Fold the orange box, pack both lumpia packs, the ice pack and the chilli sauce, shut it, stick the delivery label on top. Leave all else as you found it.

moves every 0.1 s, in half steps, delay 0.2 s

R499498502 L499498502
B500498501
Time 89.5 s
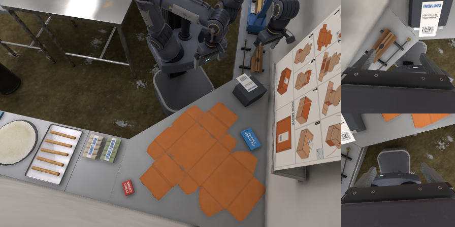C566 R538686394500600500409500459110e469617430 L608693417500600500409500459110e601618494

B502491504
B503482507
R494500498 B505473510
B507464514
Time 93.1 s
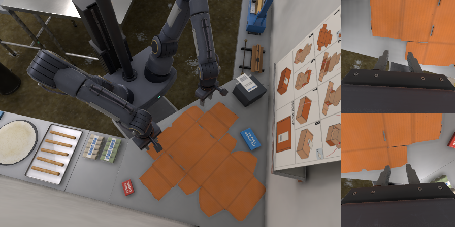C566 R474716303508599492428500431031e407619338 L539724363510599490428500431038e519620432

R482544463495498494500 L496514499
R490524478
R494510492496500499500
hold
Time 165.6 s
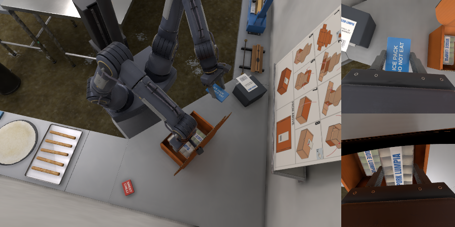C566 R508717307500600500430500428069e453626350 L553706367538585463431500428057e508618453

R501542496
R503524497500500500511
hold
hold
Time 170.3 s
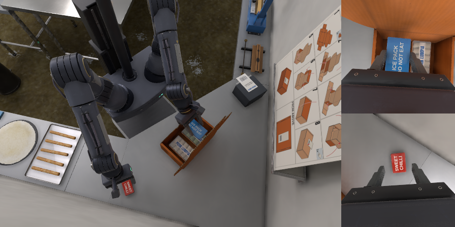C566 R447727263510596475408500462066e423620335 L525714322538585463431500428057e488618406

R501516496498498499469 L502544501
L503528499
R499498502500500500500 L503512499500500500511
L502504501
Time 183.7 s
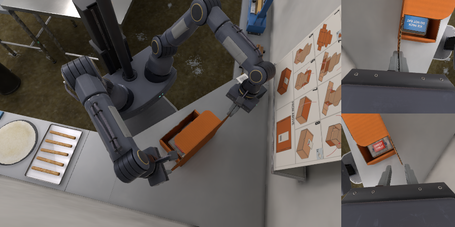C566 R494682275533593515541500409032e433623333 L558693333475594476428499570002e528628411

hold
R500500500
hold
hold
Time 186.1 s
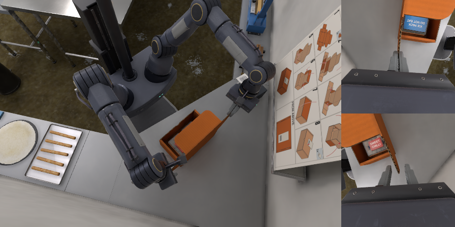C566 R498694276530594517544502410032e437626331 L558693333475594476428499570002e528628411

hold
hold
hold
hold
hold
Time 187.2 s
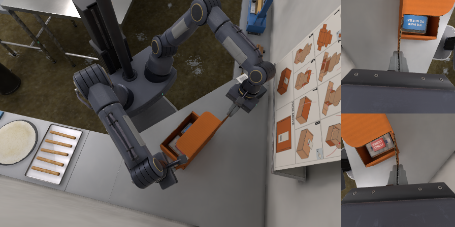C566 R498693276530594517545502411002e438626331 L558693333475594476428499570002e528628410

R475498526500538500500e472474542 L474498521501450498500
R473500533500546500500 L468500523500438500500
R476500537498548499500 L464500522498432499500
R481500542499550497500 L461502519497428497500
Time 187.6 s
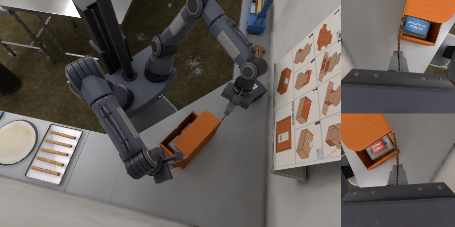C566 R495693279534594510530500405002e432621337 L555693335482594470415501553002e523623417

R486502544499552497500 L458502514497428497500
R494502544499556497500 L460502508496430499500
R501502542499562496500e479488552 L460502502496432499500
R506504540499562496500e497492556 L461504498494436500500
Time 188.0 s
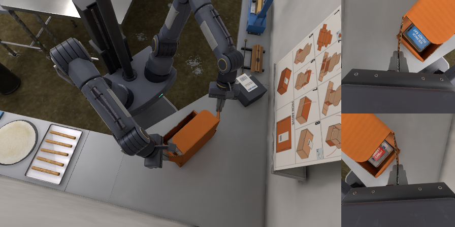C566 R492694288537593495493498400002e421616348 L546694338500593463400503506002e514618428

R508506540499560491500e506494563 L461506496490438497500
R506510540496556486500 L461510496485442495500
R505516539491552482500 L463514499480448492500
R501524536484540476500 L467522504473460485500
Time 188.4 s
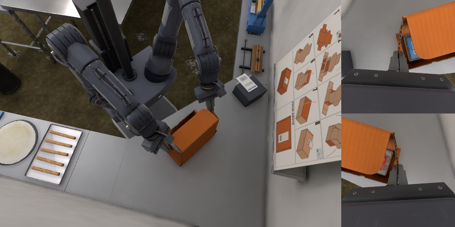C566 R493695296536590476450497414002e418614360 L538695338520591463409503459002e507616431

R494530532479526473500 L472528508471472480500
R488532524479512474500 L478528510472486481500e449492495
R488530517479506479500 L482528511477496480500e433494487
R489530513481504479500 L486526512479498479500e426498477
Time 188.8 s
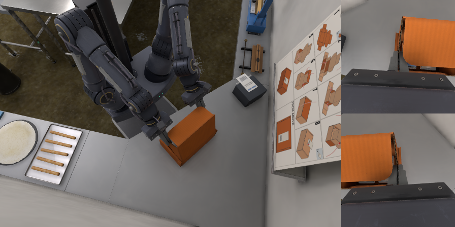C566 R494699303542578454427499432002e420614377 L532699338542579454426500433002e499614432

R490528512483502482500 L488526511483498482500e434502469
R491526508486502485500 L491524508484498484500e459502464
R496518505492502491500 L494516505e483502474
L497508501498500499500e493500487
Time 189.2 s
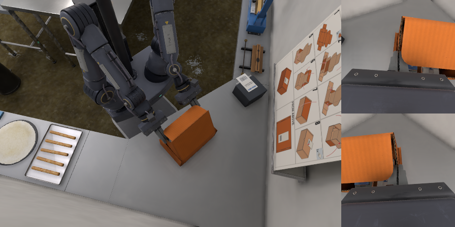C566 R491705306553562442426501433002e422616384 L529705340553562442427499432002e484613428

hold
L498502499502500501500
hold
hold
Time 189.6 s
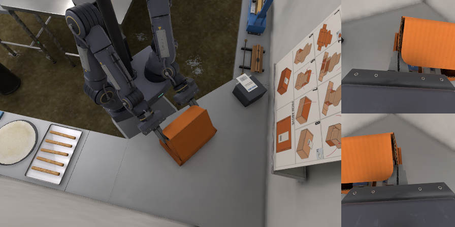C566 R491706307556556439426500433002e425616384 L528707341556556439427499432002e482614425

R500500500500500500500
hold
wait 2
R500500500500500500500
hold
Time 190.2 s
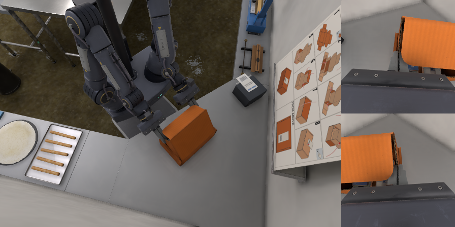C566 R491706307556556439426500432002e425616384 L528707341556556439427499432002e482614425

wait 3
R499500502501502498520
hold
hold
R500500500500500500500
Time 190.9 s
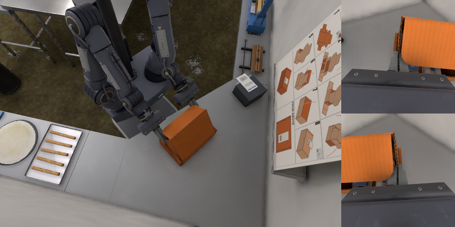C566 R491706307556556439427499432002e425616384 L528707341556556439427499432002e482614425

hold
R500498500
hold
hold
R482502524511506505500
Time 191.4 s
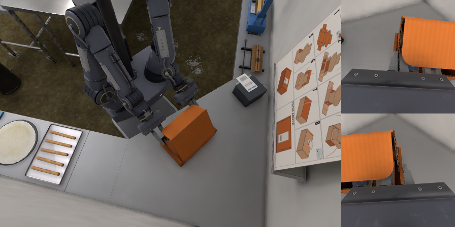C566 R491706307556556439427499432022e425616384 L528707341556557440427499431002e482614425

R463502537519506514500
R441492500520502517500
R430480451517496518500
R453462448516470528500
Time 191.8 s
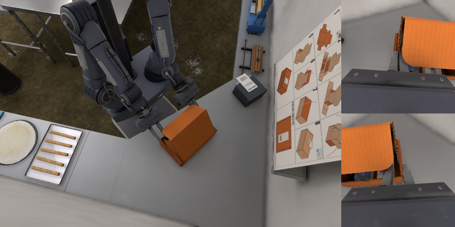C566 R486706311551565443425500434022e420616388 L528707341556557440427499432002e482614425

R489446469511444537540e403498394
R506442481509438538540e443504413
R513446492506444533540e482504436
R516450497506450529531e489506429
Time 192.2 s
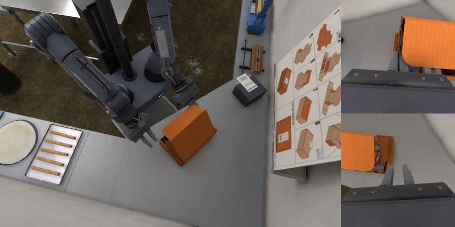C566 R478697302547580464447493416024e399614370 L528707341556557440427499431002e482614425

R513456498504460522500e493506435
R508466496503470516500e510502468
R508474500504474514500e534496498
R510478503502476513500e549492511
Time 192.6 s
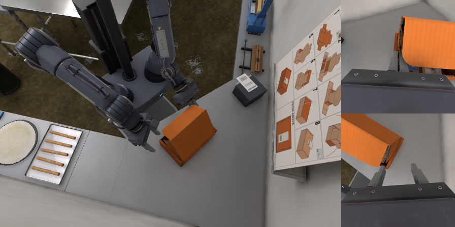C566 R481687301539590482479489403063e396615355 L528707341556557440427499431002e482614425

R510478501503476511500
R510476501503476511500
R522478509503468518500
R557480532506448529500
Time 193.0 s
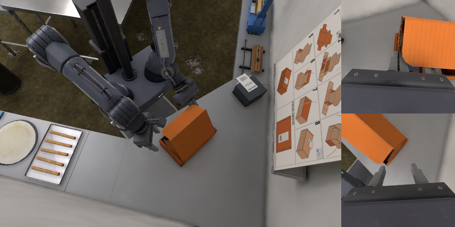C566 R483683300533594491499491400063e404614356 L528707341556557440427499432002e482614425

R588488553509432538500
R605502566510426541500e666536498
R597522566510432537500e647548498
R565554552507452525500e598540501
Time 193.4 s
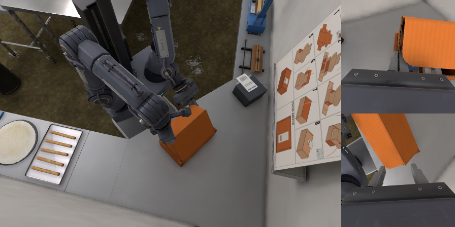C566 R497679308511599505540500408063e428615357 L528707341556557440427499432002e482614425

R532570533504474514500e553526504
R509558518501490504500e522512505
R500538508e505504504
R497514503e499498502
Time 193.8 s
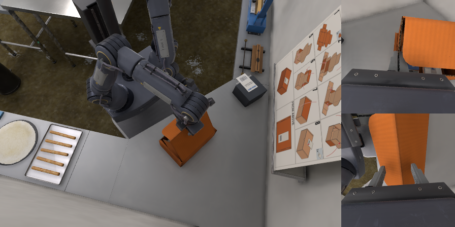C566 R510691318491599510565514425063e451623357 L528707341556557440427499432002e482614425

Re499500502
L500500500
R495504503
L500500500501500503520
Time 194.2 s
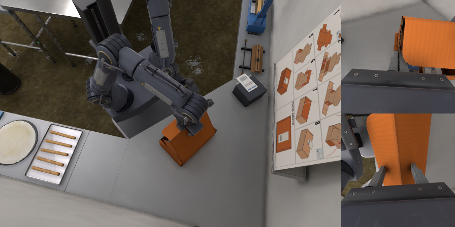C566 R510694318492599509566512426063e452624358 L528707341556556439427499432002e482614425

hold
hold
hold
hold
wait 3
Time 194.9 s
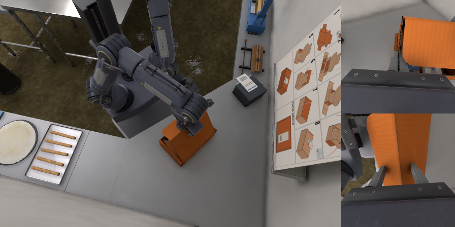C566 R510694318492599509566512426063e452624358 L528707341556557439427499432003e482614425

hold
hold
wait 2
L486496519507502504500
L475496538515506511500
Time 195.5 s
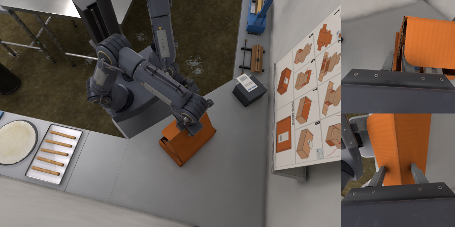C566 R510694318492599509566512425063e452624358 L528707341555557440427499432021e482614425

L496494547517504514500e544496568
R499502504500500500487 L529494542515502511500e565502560
R499506502492500493500 L539494535512500510500e568506551
R497510503484500484490 L530496530508500507500e556510543
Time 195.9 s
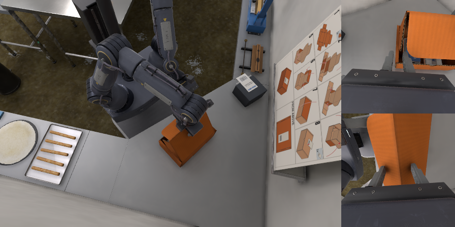C566 R510694318492599509566513426063e452624358 L526706347550566443425500434022e487613436

R494512505476500478490 L514496517505500504500
R495516503470502474490
R495516503469502471490
R496514501470500474485
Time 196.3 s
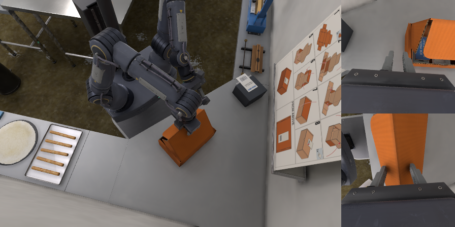C566 R510696319501600498566498425050e445620362 L532706353546572448425500434022e499615445

R496512501477500480500
R497508503485500487500
R497504503494500494500
R497502501
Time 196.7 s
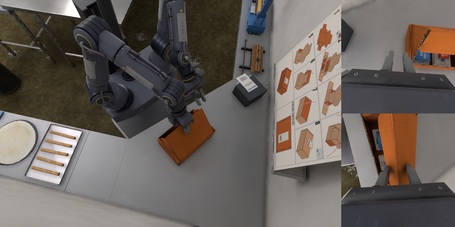C566 R509699319520595478563470428039e434616369 L532706353546572448425500434022e499615444

hold
R497500501500500500500
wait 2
R491508503495500494500 L500494519504508493500
R483516507487500489500e479496527 L504486533509518486528
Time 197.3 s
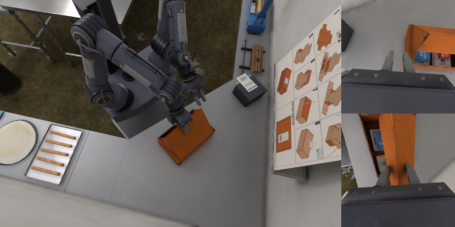C566 R509700319523594475562466430039e433616371 L532706353546572448425500434022e499615444

R480524510481502486500e479500542 L522470517515530478500
R484528512478502483500e484502550 L544458499520540469500
R487528508479500481500 L564468516524544463500
R489526507480500483500 L579488548524546463500
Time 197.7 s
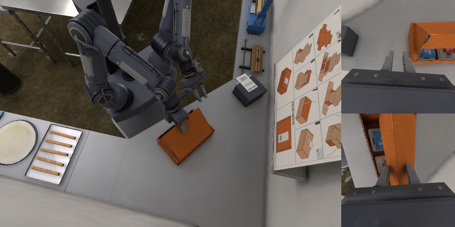C566 R507703320529590467559456433039e429615375 L535702357546571446417511445029e510619454

R491524508483500486500 L583504570523544465500e586600613
R492522506490500491536 L584512581523544465500e557612618
R492514504515500513500 L583514585524544463500e529614616
R492502504537502535500 L581512582522542463500e504608602
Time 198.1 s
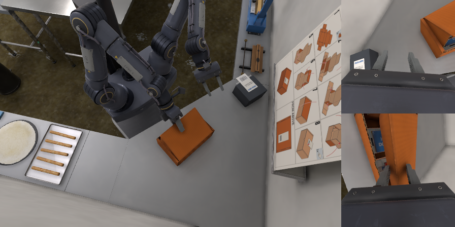C566 R505708322540579454553439440039e429617386 L551699365545569443411540478050e527634472

R492496504546500540500 L581514582522544463500e489606589
R491498510543500537500 L583514585523544465500e486606577
R487502515531500527500 L579518581523544465500e488602559
R484508518524500518500 L575524576524544463500e490598545
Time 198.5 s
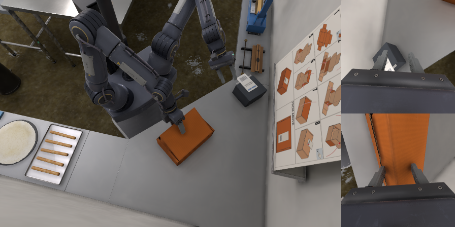C566 R504710323524593471561462430070e431616373 L569702383544567440424563515050e529658495

R482516517517498514500 L552538556523540467500e495580528
R483520514512500510500 L528546532519532472500e499558516
R488526511508500507500 L510542514513524479500
R492528506507500504500 L501530504508514488500
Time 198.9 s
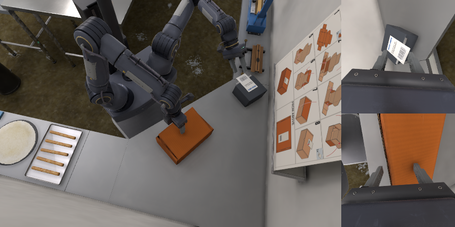C566 R502711326510599489566486426075e436617367 L584708399540567437450573546050e527679505

R495524503505500504500 L498514499504506495500
R496518501503500503500
R496512501
hold
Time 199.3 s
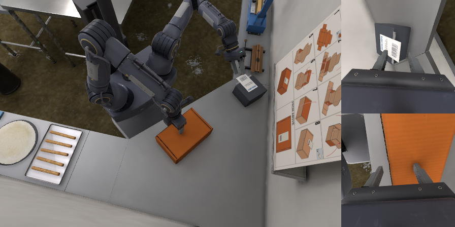C566 R500716328506600494566492425075e439617365 L586716401539567437464574557050e528685507

hold
R496486499 L505498491
R495466496501504503500 L510498482
R493452481503518497500 L513498477
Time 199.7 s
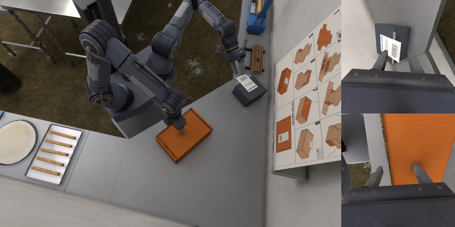C566 R500717328506600494566492425075e440618365 L586715401539567437464574557050e528685507

R488454465504534493460e482496498 L514498475
R484468451507548492460 L510498480
R482482444507558490460 L505498489500502500460
R480488437506562487500 L502498494501502498460
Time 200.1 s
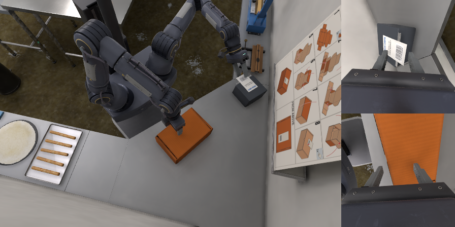C566 R499709324507600495555492417075e435616365 L589715396539567437464574557050e533683503

R480490437505560489460 L499498497501500498460
R480492437505560489460e509502492 L498498499
R480492437505560489465e511504493 L498498499500500500463
R483492447505550489500e509504492
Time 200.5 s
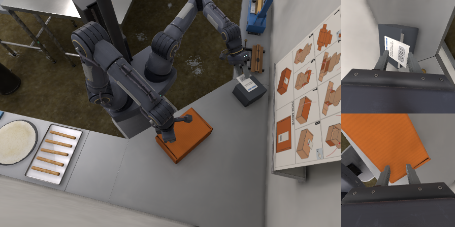C566 R495705311513599496514494401035e435616362 L590716395539567437465574557037e534683502

R485494455505542491500
R489496469502530494500
R491496482501518496500
R494498492501508498500
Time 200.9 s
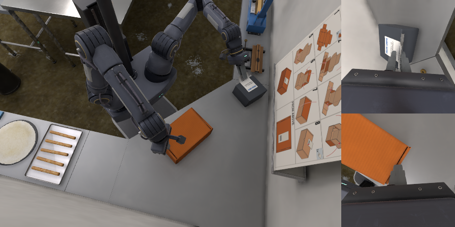C566 R492704299519598494475499403000e437617360 L590716394539567437465574557004e534683502

hold
hold
hold
hold
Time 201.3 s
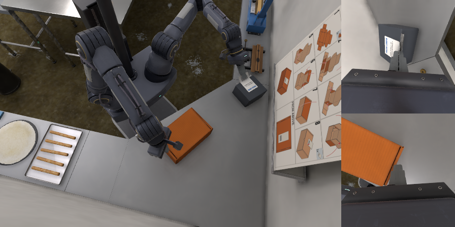C566 R491704297519598493466500406000e437617359 L590716395539567437465574557000e534683502

hold
hold
hold
R496500499
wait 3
L498492499
L498486499
R496498499 L497480501
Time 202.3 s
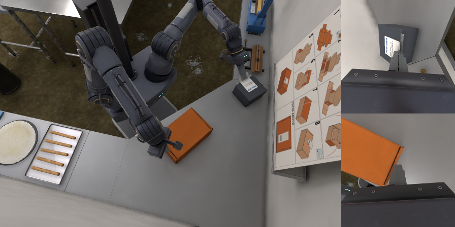C566 R491704296519598493467500406000e437617359 L590715395539567437465574557000e534683502

L497472503
L494460506
L492452506e496490501
L492448504
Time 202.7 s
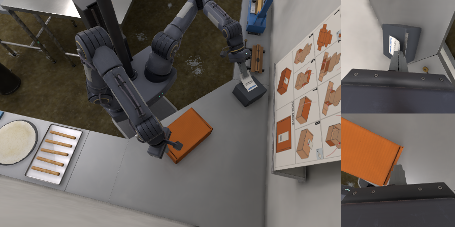C566 R491704296519598493467500406000e437617359 L590710395539567437465574557000e534681502

L489450495498498499500
L465450470498496499500
L440452445500496500500
L420466427500496500500e508424463
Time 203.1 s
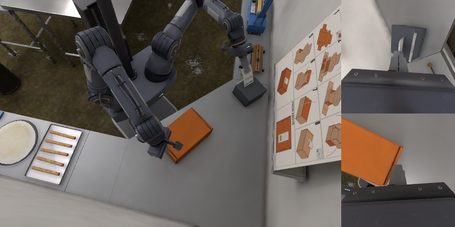C566 R491704296519598493467500406000e437617359 L588700395540567437464575556000e533677501

L415484423500496500500e511426451
L412492420500496500500e510418440
L410492419500496500500e504410428
L412492420500496500500e497406417
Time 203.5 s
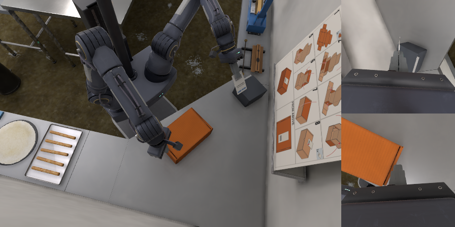C566 R491704296519598493467500406000e437617359 L572694379542567439462574555000e534661493

L410492419e482400404
L410494419500496500500e459396397
L415494423e429396392
L431494439500498500500e410412411
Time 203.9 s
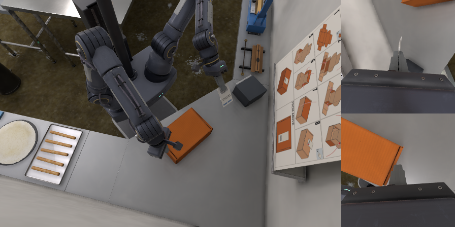C566 R491704296519598493467500406000e437617359 L553693361544567440461574555000e533640475

L449494457499498502500e389426427
L458492466497498501500e367440435
L461492465e375456438
R497500501 L448494452500498500500e392474429
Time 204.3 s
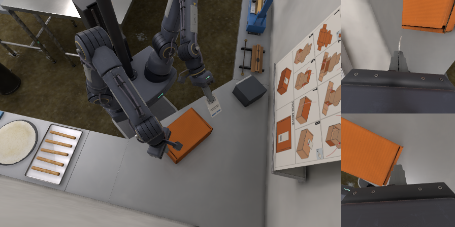C566 R491704296519598493467500406000e437617359 L539692349545567441460574554000e513620455

L429494434500496500500
L417494424500496500500
L412494420500496500500
L422498429
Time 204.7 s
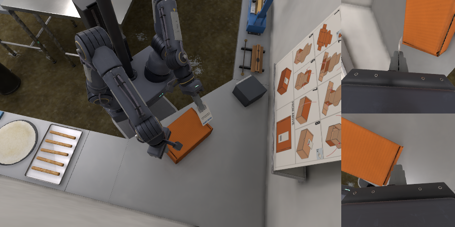C566 R491704296519598493467500406000e437617359 L527691336547567442459575552000e488613439

L434506442499498502500
L458516462
L479522485
L494516498498500499500
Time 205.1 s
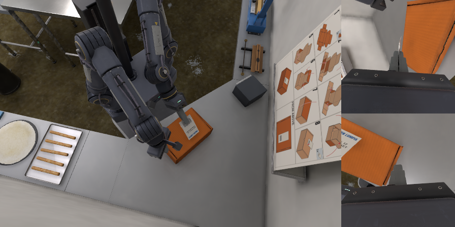C566 R491704296520598493467500406000e437617359 L511692322548567444457574551000e473615424

hold
L499498502500500500500
hold
hold
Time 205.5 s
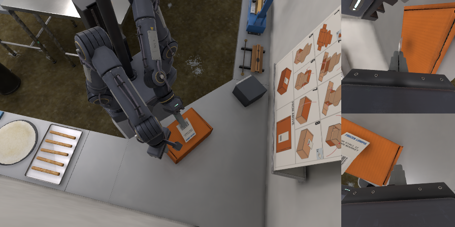C566 R491704296520598493467500406000e437617359 L510695321548567443457574551000e469616420

hold
L499500502e513498500
Le523496499
L499506502
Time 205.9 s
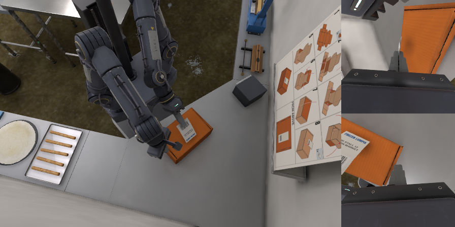C566 R491704296520598493467500406000e437617359 L510695320548567444457574551000e470616420

L499520504
L496528507
L489528513
L486530517
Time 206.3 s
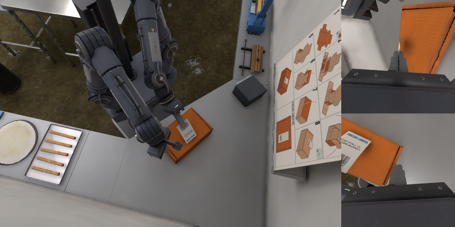C566 R491704296520598493467500406000e437617359 L510698321548567444457574551000e471616419

L486530519
L486532517
L489530513
L493526508
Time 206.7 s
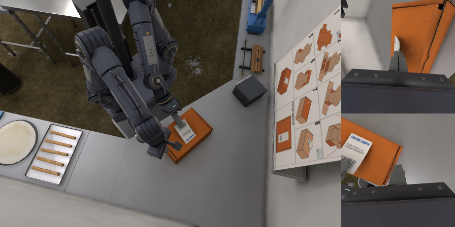C566 R491704296520598493467500406000e437617359 L507705324548567444457574551000e465617418

L498520506
L499514504
L497510503500500500511
L497506503
